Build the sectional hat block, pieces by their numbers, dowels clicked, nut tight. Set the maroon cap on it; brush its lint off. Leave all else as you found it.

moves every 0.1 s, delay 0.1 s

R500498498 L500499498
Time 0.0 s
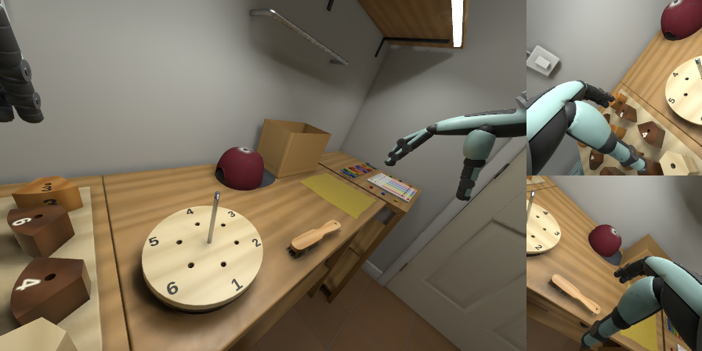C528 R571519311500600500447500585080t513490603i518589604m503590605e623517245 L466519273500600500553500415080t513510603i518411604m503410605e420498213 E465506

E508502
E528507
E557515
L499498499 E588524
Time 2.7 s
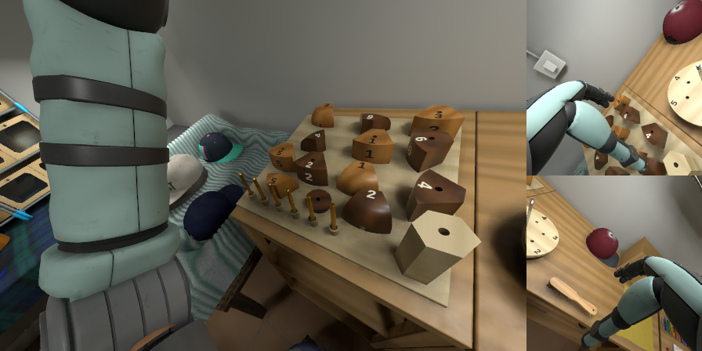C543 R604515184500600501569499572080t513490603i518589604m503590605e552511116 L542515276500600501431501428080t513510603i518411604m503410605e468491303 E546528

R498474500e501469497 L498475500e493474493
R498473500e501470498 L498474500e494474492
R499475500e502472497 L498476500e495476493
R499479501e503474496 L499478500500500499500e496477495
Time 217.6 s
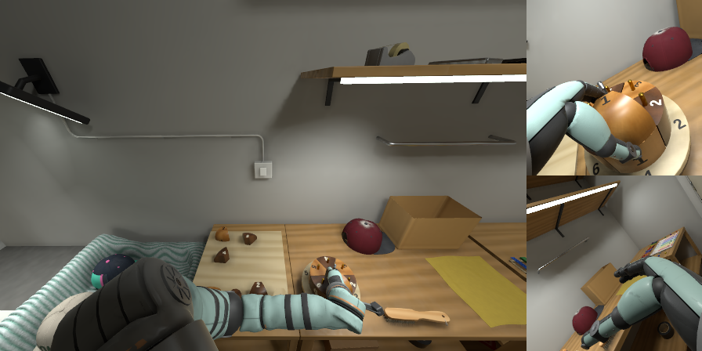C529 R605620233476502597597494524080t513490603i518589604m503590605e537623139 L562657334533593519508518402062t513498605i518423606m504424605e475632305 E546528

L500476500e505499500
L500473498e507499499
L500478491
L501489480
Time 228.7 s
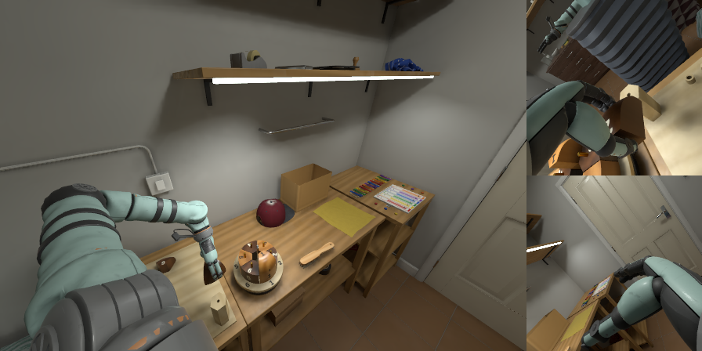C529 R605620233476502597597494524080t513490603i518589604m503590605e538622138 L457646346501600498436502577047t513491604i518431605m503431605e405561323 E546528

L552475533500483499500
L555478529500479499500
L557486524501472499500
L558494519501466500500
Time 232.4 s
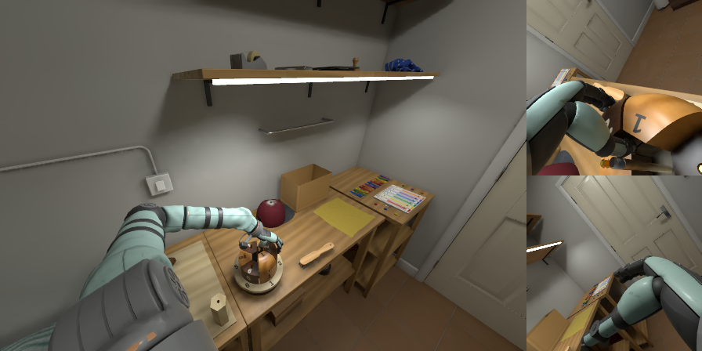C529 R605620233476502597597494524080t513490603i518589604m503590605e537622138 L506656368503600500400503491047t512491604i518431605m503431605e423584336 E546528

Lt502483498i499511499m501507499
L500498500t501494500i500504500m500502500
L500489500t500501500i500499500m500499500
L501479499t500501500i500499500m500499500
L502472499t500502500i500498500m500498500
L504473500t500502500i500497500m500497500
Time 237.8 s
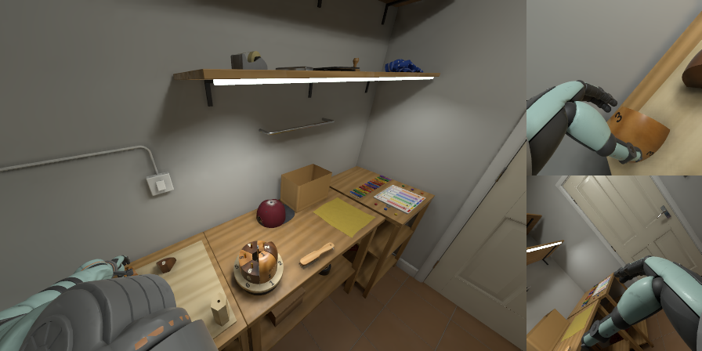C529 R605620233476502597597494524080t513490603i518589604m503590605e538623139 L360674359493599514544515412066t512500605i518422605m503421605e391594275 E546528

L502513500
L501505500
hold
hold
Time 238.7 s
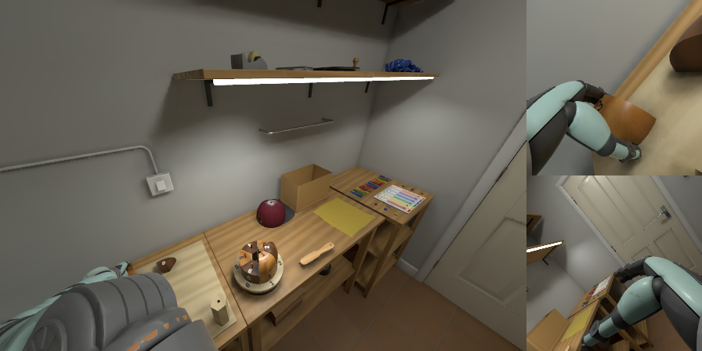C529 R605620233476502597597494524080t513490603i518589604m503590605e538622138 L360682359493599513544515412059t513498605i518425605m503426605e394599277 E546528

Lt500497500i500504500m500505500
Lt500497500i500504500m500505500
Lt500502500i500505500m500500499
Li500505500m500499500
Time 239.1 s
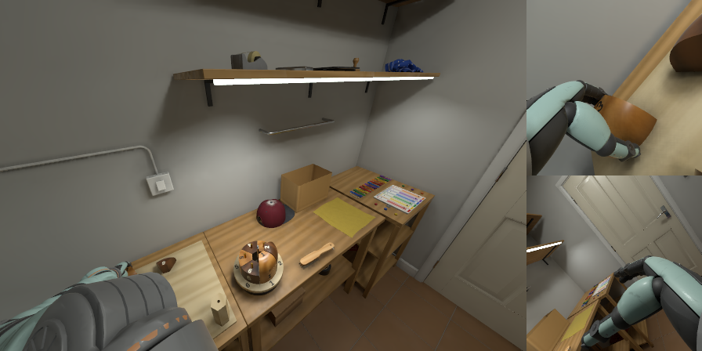C529 R605620233476502597597494524080t513490603i518589604m503590605e538622138 L360682359493599513544515412054t513496605i518429605m503430605e394599277 E546528

Lt500496500i500502500m500502500
Lt501485500i500506500m500505500
Lt501476498i500511499m500508499
Lt501477497i499512498
Lt501477497i499514498m500509498
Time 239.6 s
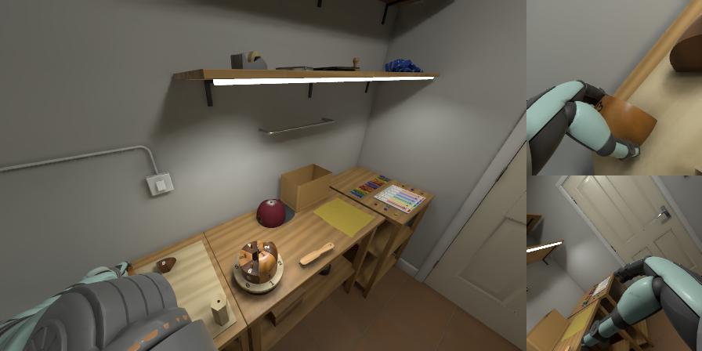C529 R605620233476502597597494524080t513490603i518589604m503590605e538622139 L360682359493599513544515412051t513495605i518431606m503431605e394599277 E546528

L501499501500501500500
hold
hold
hold
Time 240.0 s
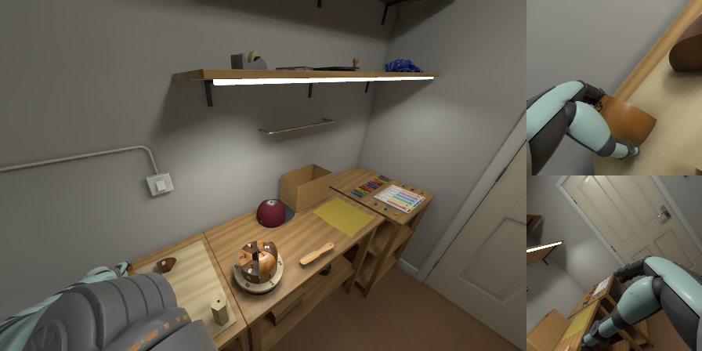C529 R605620233476502597597494524080t513490603i518589604m503590605e538623139 L360682359493599513543515411050t513494605i517432605m503431605e394598278 E546528

hold
hold
L501499501
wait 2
L501489498500498500500
L500478493500494500500
L497471480500485500500
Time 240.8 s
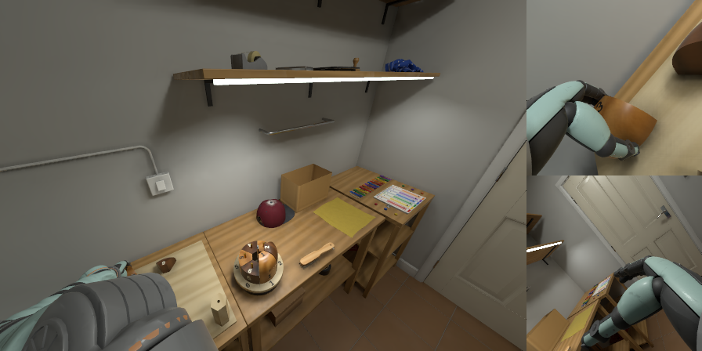C529 R605620233476502597597494524080t513490603i518589604m503590605e538622138 L360679358493599513546515412050t513494605i517432605m503431605e393597276 E546528

L493467466499476500500e507509455
L489466458499470500500e511509457
L489468456500467500500e514511463
L489470456500466500500e514510470
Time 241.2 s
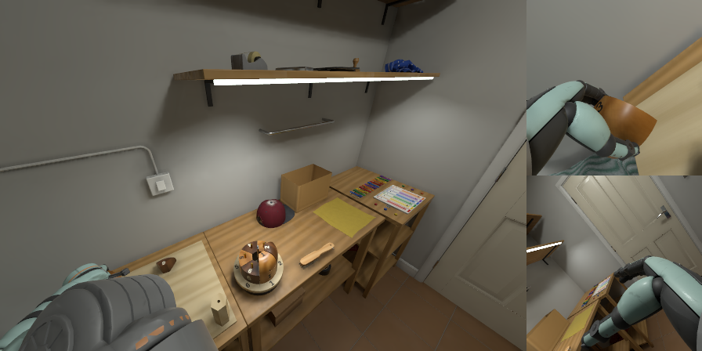C529 R605620233476502597597494524080t513490603i518589604m503590605e538623139 L356665343490599509575513436050t513494605i517432605m503431605e396601259 E546528

L489470456500466500500e517515477
L489471457499467500500e520519485
L491475460499469500500
L493480469499476500500
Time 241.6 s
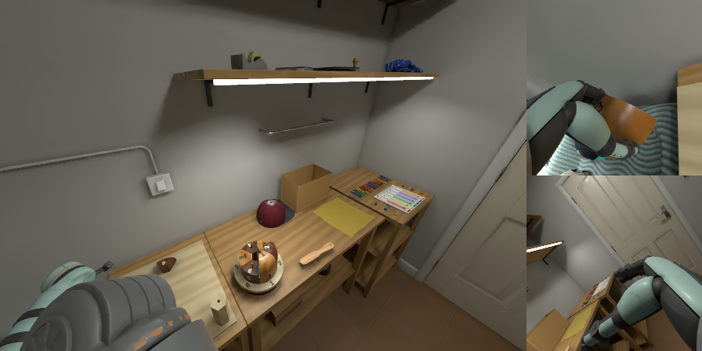C529 R605620233476502597597494524080t513490603i518589604m503590605e538623139 L350652324487599503597513480050t513494605i517432605m503431605e403607248 E546528

L496486479499484500500
L499493490499492500500
hold
L501499501
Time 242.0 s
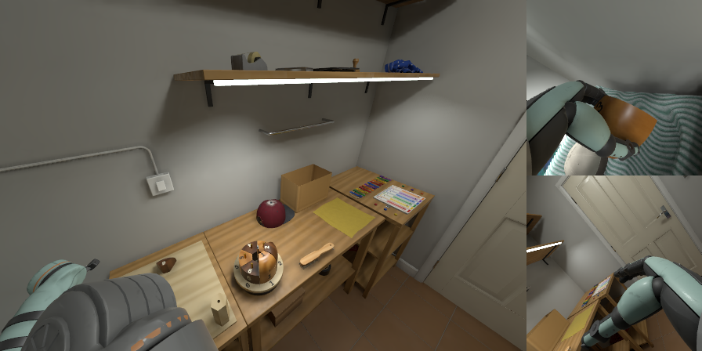C529 R605620233476502597597494524080t513490603i518589604m503590605e538623139 L348648316487599500599513501050t513494605i517432605m503431605e406609246 E546528

hold
hold
B503500500
B508499500
B514497500
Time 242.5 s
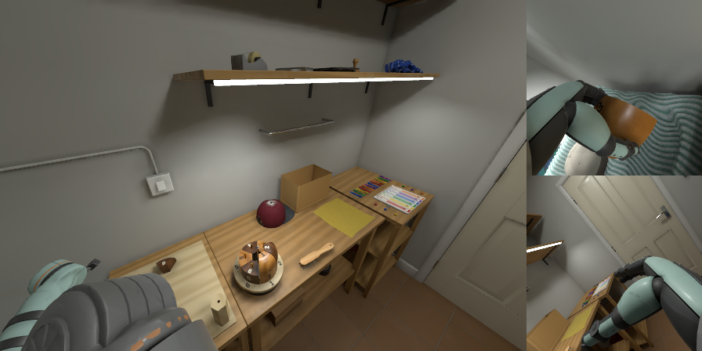C529 R606620233476502597597493524080t513490603i518589604m503590605e538623139 L348648316487599500599513500050t513494605i517432605m503431605e407610247 E546528

B520496500
B525496500
Lt500477497 B530495500
B535494500
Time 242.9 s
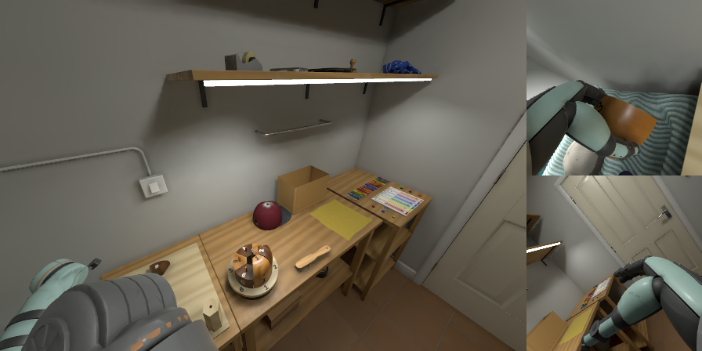C529 R606620233476502597597494524080t513490603i518589604m503590605e539623140 L349648316487599500599513500050t513494605i517432605m503431605e407610248 E546528

B540493500
B545493500
B549492500
B553491500
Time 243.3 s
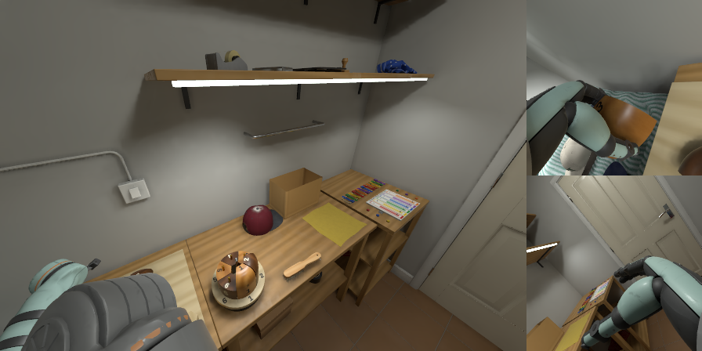C529 R606620233476502597597493524080t513490603i518589604m503590605e539623140 L349648316487599500599513500050t512494605i517432605m503431605e407610248 E546528

B557490500
B560490500
B563490500
B566489500
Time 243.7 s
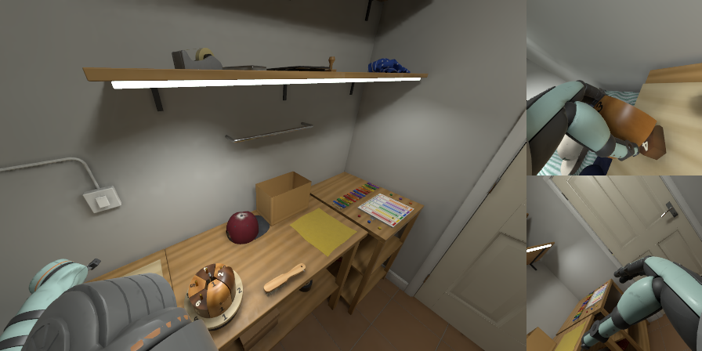C529 R606620233476502597597494524080t513490603i518589604m503590605e539623139 L349648316487599500599513500050t512494605i517432605m503431605e407610247 E546528

B567489499
B568489499
B570488500
B571488500
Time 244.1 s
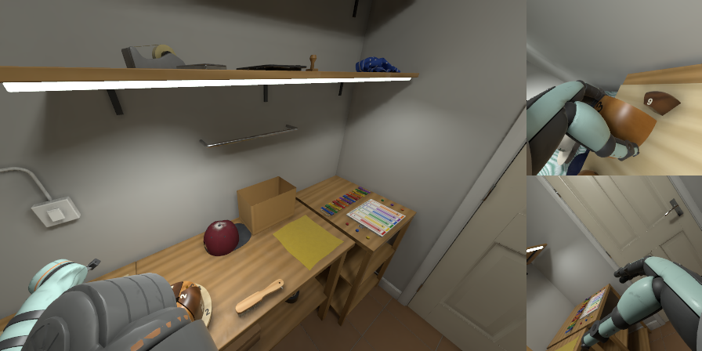C529 R606620233476502597597494524080t513490603i518589604m503590605e538623139 L348648316487599500599513500050t512494605i517432605m503431605e406610247 E546528

B571488500
B570488500
B570489500
B569489500
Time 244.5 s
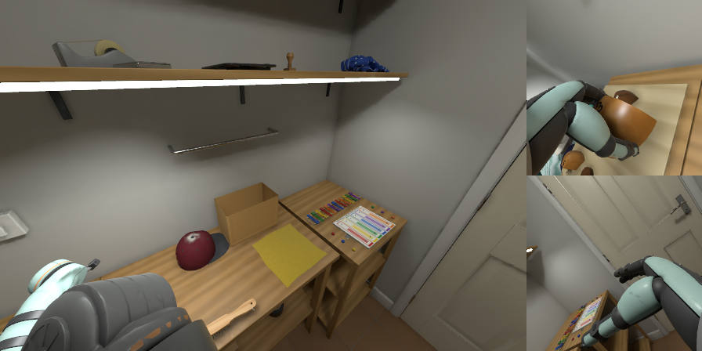C529 R605620233476502597597494525080t513490603i518589604m503590605e538623139 L348648316487599500599513500050t512494605i517432605m503431605e406610246 E546528

B567489500
B564489500
B562489500
B560490500
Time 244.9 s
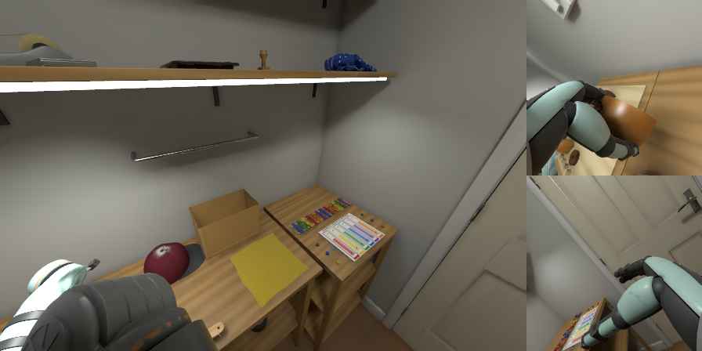C529 R605620233476502597597494525080t513490603i518589604m503590605e537623138 L348648315487599500599513500050t512494605i517432605m503431605e406609246 E546528

B556491500
B552491500
B548492500
B544493500
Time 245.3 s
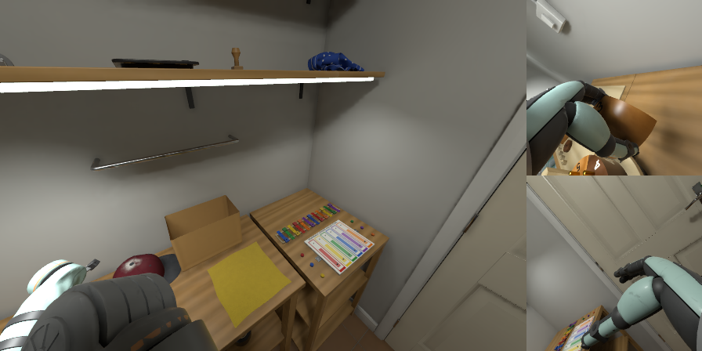C529 R605620233476502597597494525080t513490603i518589604m503590605e537623138 L348648315487599500599513500050t512494605i517432605m503431605e405609246 E546528

B539494500
B535494500
B530495500
B524496500
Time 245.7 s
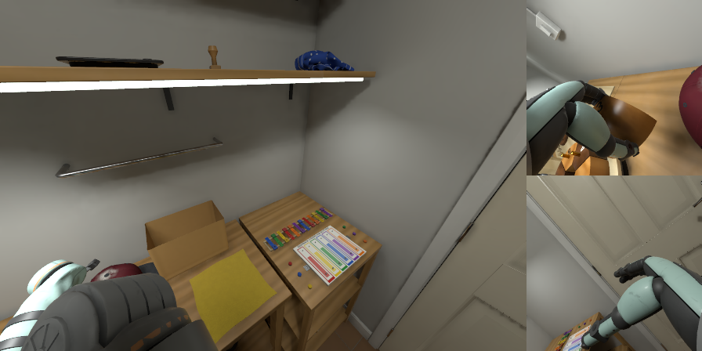C529 R605620233476502597597494525080t513490603i518589604m503590605e537623138 L348648315487599500599513500050t512494605i517432605m503431605e406609246 E546528

B518497500
B513498500
B507499500
hold
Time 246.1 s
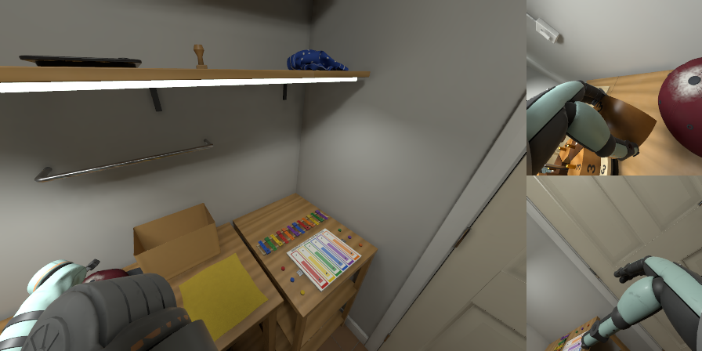C529 R605620233476502597597494525080t513490603i518589604m503590605e537623138 L348648315487599500599513500050t512494605i517432605m503431605e405609246 E546528

hold
hold
hold
hold
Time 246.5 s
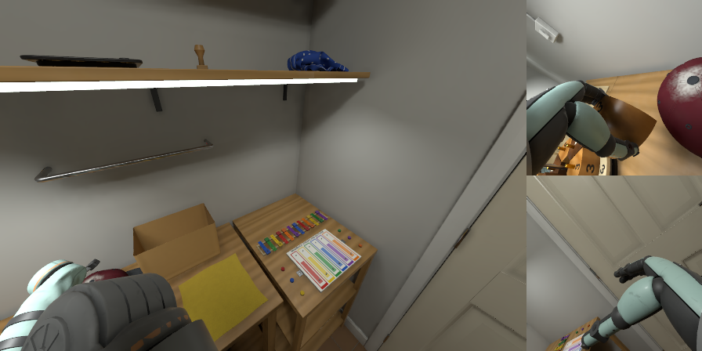C529 R605620233476502597597493524080t513490603i518589604m503590605e538623139 L348648316487599500599513500050t512494605i517432605m503431605e407609247 E546528

hold
Lt502477497
hold
hold
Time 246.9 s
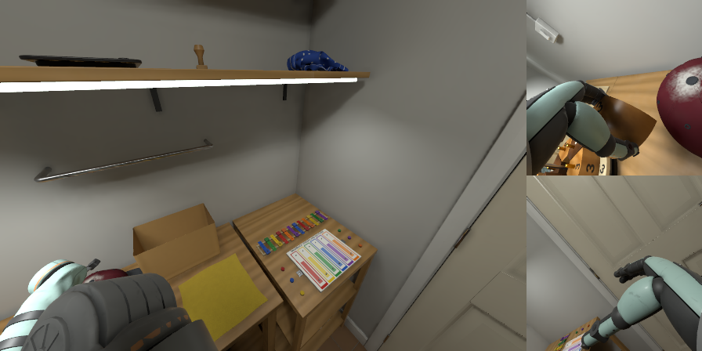C529 R605620233476502597597494525080t513490603i518589604m503590605e538623139 L348648316487599500599513500050t512494605i517432605m503431605e406610247 E546528

L497496489500492500500
L494493477500483500500
L490491464500474499500
L487489453500467499500
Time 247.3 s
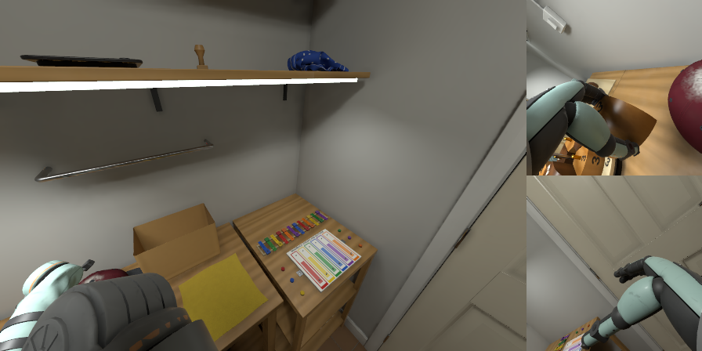C529 R605620233476502597597494524080t513490603i518589604m503590605e538623139 L347647311487599498598513513050t513494605i517432605m503431605e408611247 E546528

L485487448500464500500
L484488446500462500500e503508512
L484489447500462499500e499505516
L485489450499464499500e495502518
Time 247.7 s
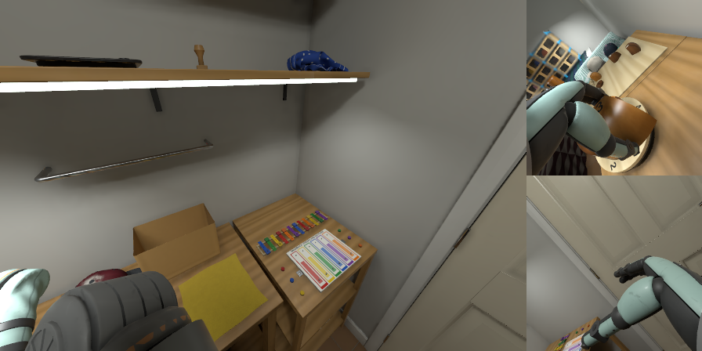C529 R605620233476502597597494525080t513490603i518589604m503590605e538623139 L339642288491599494578511561050t513494605i517432605m503431605e410615250 E546528

L489492461499472500500
L493495473499480501500
L497496486499489500500
hold
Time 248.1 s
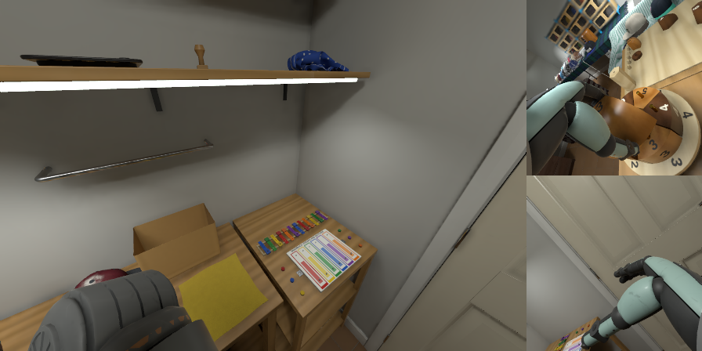C529 R606620233476502597597494525080t513490603i518589604m503590605e538623139 L334639270495600491545510589050t513494605i517432605m503431605e409616256 E546528

hold
hold
L502506499499500502500
L503514498
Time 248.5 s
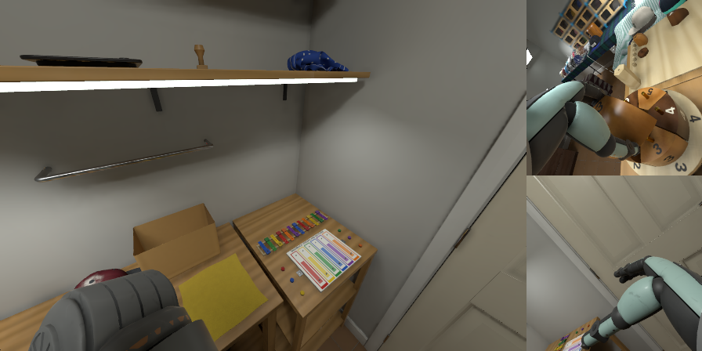C529 R606620233476502597597494525080t513490603i518589604m503590605e538623139 L334639269496599490543510590050t513494605i517432605m503431605e408615257 E546528

L502518498499500501500
L501519497
L500516498
L500511499
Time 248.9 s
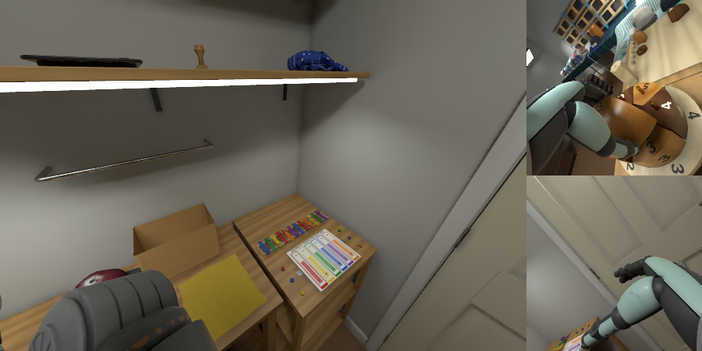C529 R605620233476502597597494524080t513490603i518589604m503590605e538623139 L334647268494599489542513590050t513494605i517432605m503431605e410616255 E546528

hold
L501499500
L501498500
hold
hold
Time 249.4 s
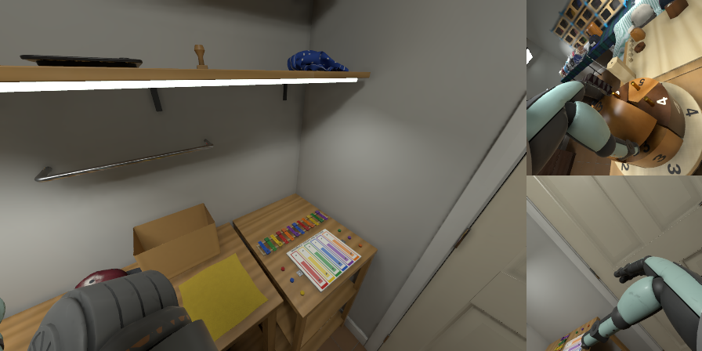C529 R606620233476502597597494524080t513490603i518589604m503590605e538623139 L334651268494599489542512590050t513494605i517432605m503431605e410616254 E546528

L501500501501500500500t500477497i500514498
L501502501502499500500
L501504501e499498497
L501504500500500500500
hold
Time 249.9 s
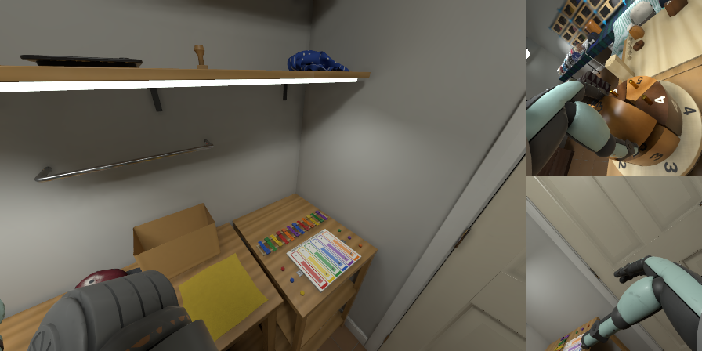C529 R605620233476502597597494524080t513490603i518589604m503590605e538623139 L334652268494599491541511590050t512494605i518432605m503431605e410616253 E546528

hold
L501500501
hold
hold
L501504500
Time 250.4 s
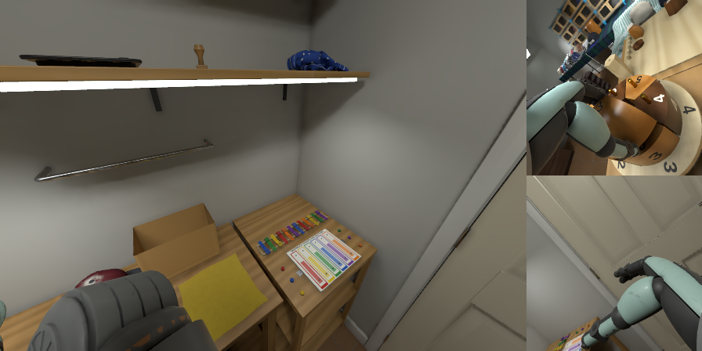C529 R605620233476502597597494524080t513490603i518589604m503590605e538623139 L334653268494599491542511590050t512494605i518432605m503431605e409616253 E546528

L501508500
L501510501
L501511501
hold
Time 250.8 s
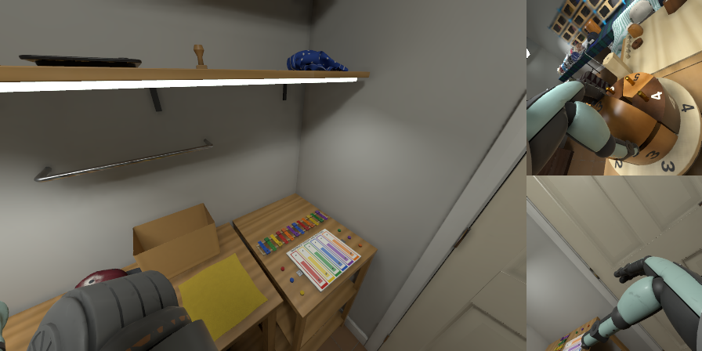C529 R605620233476502597597494524080t513490603i518589604m503590605e538623139 L333656268494599490542511590050t512494605i518432605m503431605e409616253 E546528

hold
Lt502477497i500513498m500508499
hold
L501501500t502482499i500510499m500506500
Lt500494500i500503500m500502500
L501500501t499500500i500499500m500499500
Lt499501500i500499500
Lt499502500i500498500m500498500
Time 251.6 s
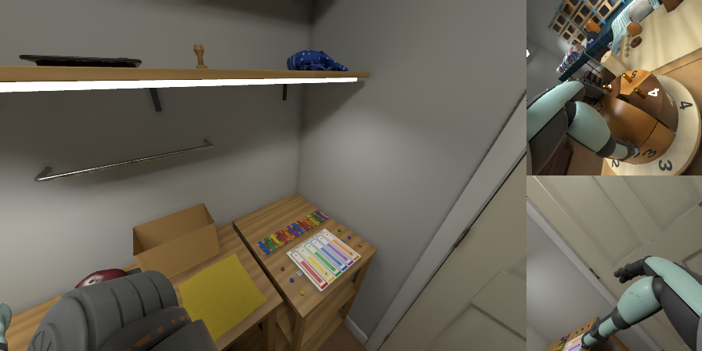C529 R605620233476502597597494524080t513490603i518589604m503590605e538623139 L334657268494599490542511590052t512496605i518431605m503430605e409616253 E546528

Lt500502500i500498500m500498500
Lt500504500i500496500m500496500
Lt500503500m500496500
Lt501500500i500496500m500496500
hold
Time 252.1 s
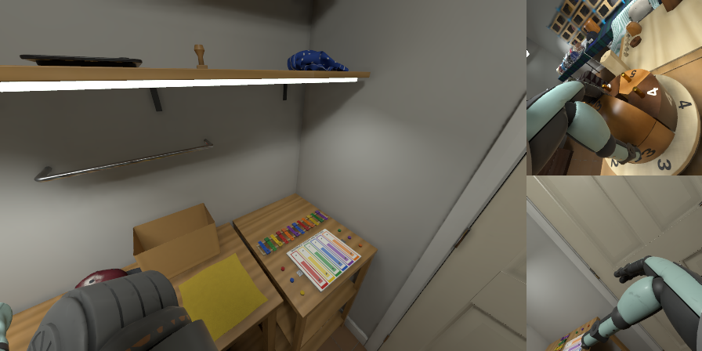C529 R605620233476502597597494524080t513490603i518589604m503590605e538623139 L334658268495599491542511590061t512500605i518426605m503425605e410616253 E546528

L500497500t501498500
L501488500
L501479501
L502474502m501500500
L503474505
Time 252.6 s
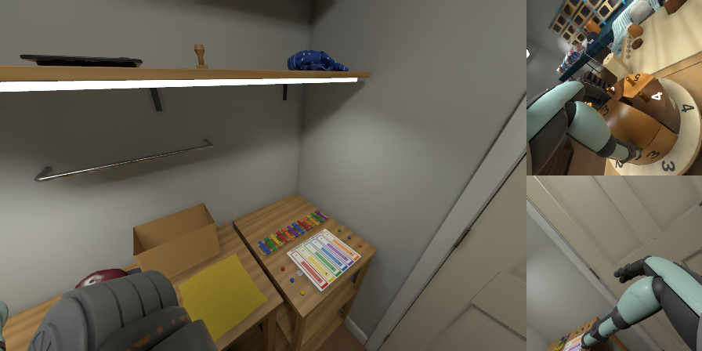C529 R605620233476502597597494524080t513490603i518589604m503590605e538623139 L334653268494599491542511590061t513498604i518424605m503424605e410616254 E546528

L506484514
L510495522e502505514
L508503518
L504508510
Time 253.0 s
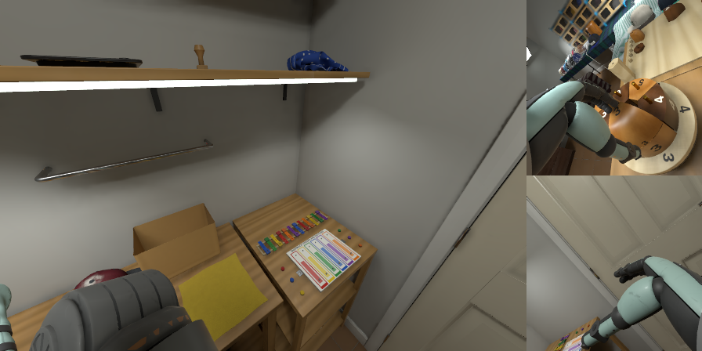C529 R605620233476502597597494524080t513490603i518589604m503590605e538623139 L336647274494599491542511590061t513498604i518424605m504424605e410618258 E546528

L501509504
L500508502
hold
L500507501
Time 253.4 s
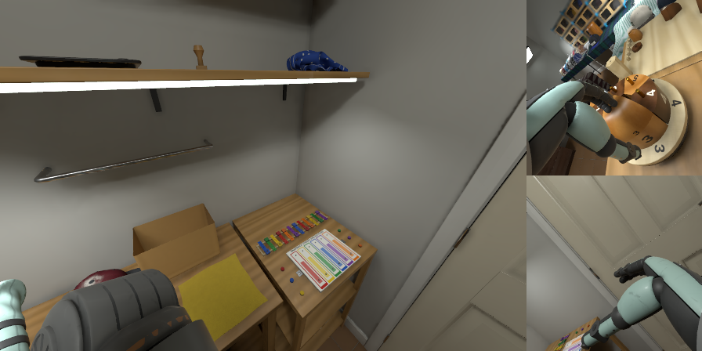C529 R605620233476502597597494524080t513490603i518589604m503590605e537623139 L336649276494599489542512590062t513498604i518423605m504423605e409618260 E546528

Lm499502501
Li499501501
L500504500t500502500i499499501m500500501
L501492500501500499500m500499501
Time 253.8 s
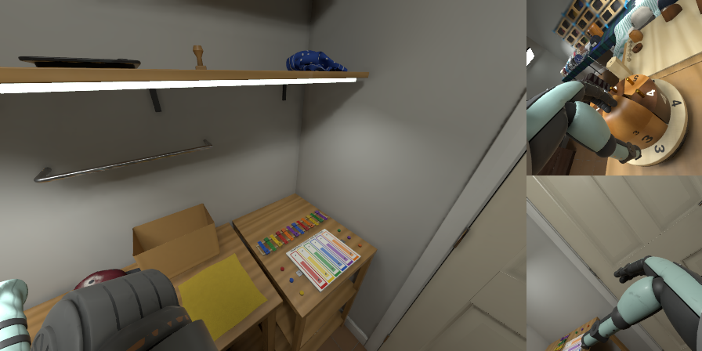C529 R605620233476502597597494524080t513490603i518589604m503590605e537623139 L336649276493599489542513590062t513498604i518423605m503422605e409618260 E546528

L501478500501500500500
L501471500i500499500m500499500
L503474500e501503512
L503485500e501503510
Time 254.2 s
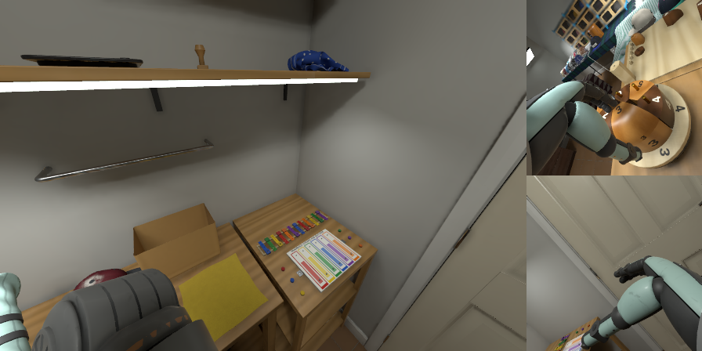C529 R606620233476502597597493524080t513490603i518589604m503590605e538623139 L337642276493599490542512590065t513500604i517422606m503422606e411619262 E546528

hold
hold
L500499500
hold
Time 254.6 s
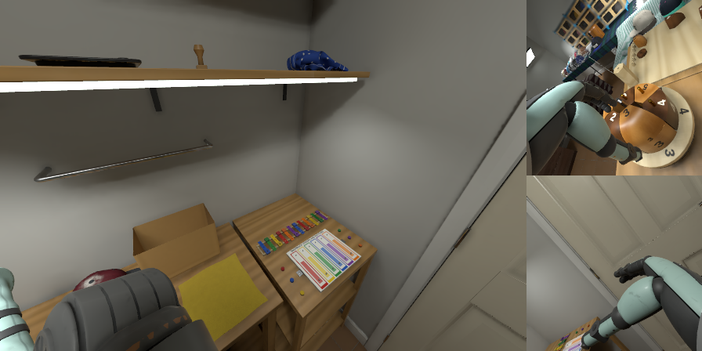C529 R605620233476502597597494525080t513490603i518589604m503590605e538623139 L337638276493599490542512590066t513500604i517421606m503421606e411620264 E546528

hold
B497501501
B488503504
B475506508
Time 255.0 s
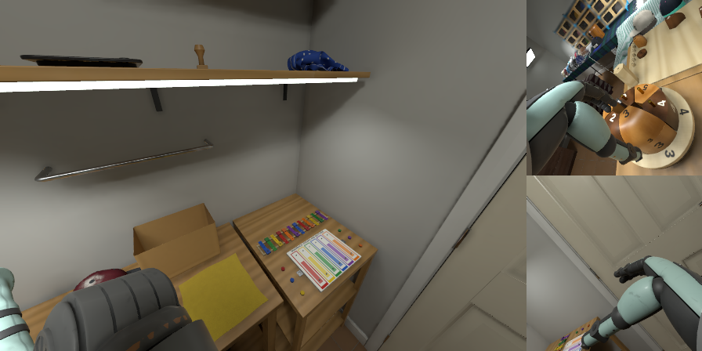C529 R605620233476502597597494524080t513490603i518589604m503590605e537623139 L337638276493599490542512590066t513500604i517421606m503421606e410620264 E546528

L496501497500500500500 B463508513
L493502496 B454510516
B447512518
B443513519
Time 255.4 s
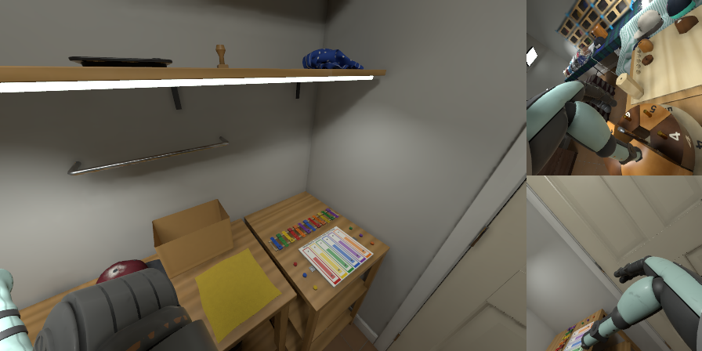C529 R604620232475502597597494525080t513490603i518589604m503590605e536622138 L336638275493599489542513590066t513500604i517421606m503421606e409619262 E546528

B443513520
B446512519
B452511516
B461509513
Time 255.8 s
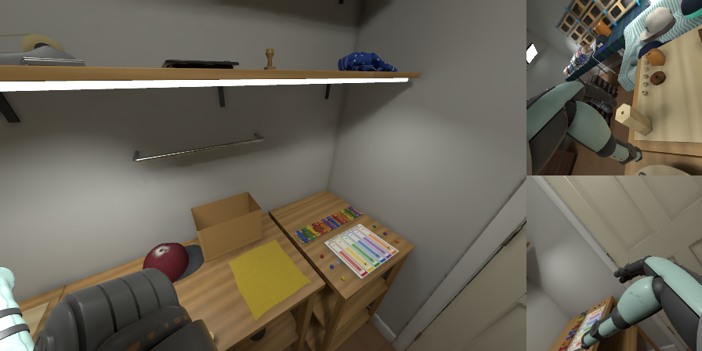C529 R606620233476502597597493524080t513490603i518589604m503590605e539623139 L337639276493599490542512590066t513500604i517421606m503421606e412620265 E546528

B472507510
B484504506
B493502503
B490504504
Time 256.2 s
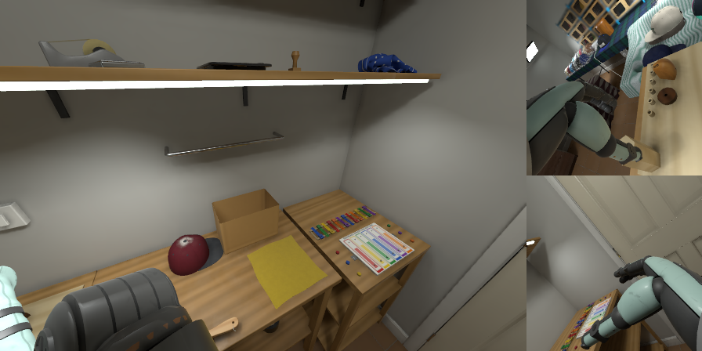C529 R607620234476502597597493524080t513490603i518589604m503590605e541623140 L339639277493599490542512590066t513500604i517421606m503421606e414620266 E546528

B478509508
B465513513
B455517517
B448519519
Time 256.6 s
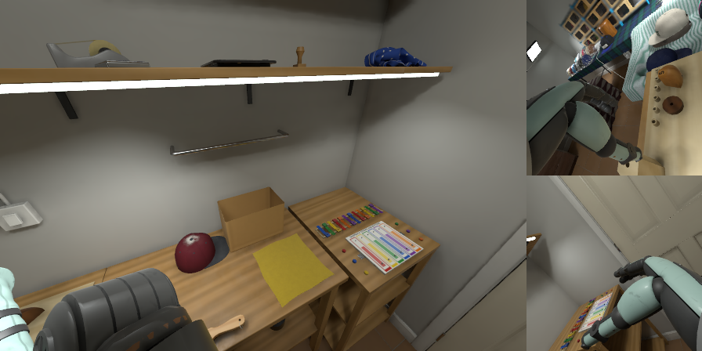C529 R604621232475502597597495525080t513490603i518589604m503590605e533622136 L335637275492599489541513590066t513500604i517421606m503421606e406619261 E546528

B444521520
B445521521
B449519520
B454517517
